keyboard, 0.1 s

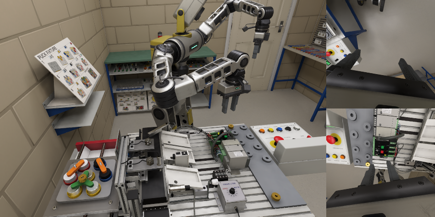R 258 425 662, -1 100 0, -92 -1 -40, 34. L 527 322 1086, 0 100 0, 52 0 85, 110. Base. Camera 1485, -2 53 85, 100 4 0

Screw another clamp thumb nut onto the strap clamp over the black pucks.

R> d13 f7 w18 q5
